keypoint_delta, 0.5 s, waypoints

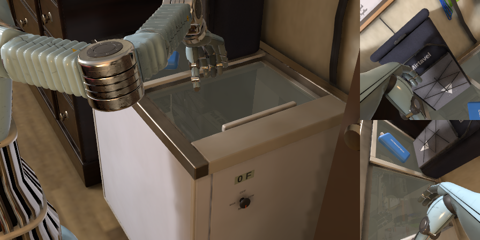R 58 584 1011, 12 94 -30, 29 26 92, 108, tips 16 23 126, 25 155 127, 7 155 127, -11 156 122, -28 156 103. L -115 417 1369, 0 100 0, -87 0 -49, 108, tips 16 -23 126, 25 -155 127, 6 -155 127, -11 -156 122, -28 -156 103. Camera 1475, 0 57 82, 100 0 0

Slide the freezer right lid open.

R537554454584470487536489491 L500500500
